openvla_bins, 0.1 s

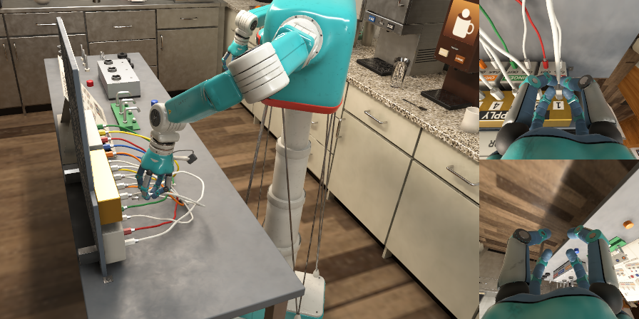R -27 -376 1826, -25 74 62, -96 -12 -25, 38, tips 0 -25 123, 26 0 123, 0 26 123, -26 0 123. L -226 86 1120, -27 87 41, 90 38 -20, 12, tips 0 10 121, 11 0 121, 0 -16 123, -16 0 123. Base. Camera 881, 6 -85 -52

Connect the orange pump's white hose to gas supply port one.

128 128 128 128 128 128 76 128 128 128 128 128 128 128 128 128 128 128 128 126 133 130 128 128 128 0 128 132 132 133 128 133 128 123 134 123 128 134 128 128 128
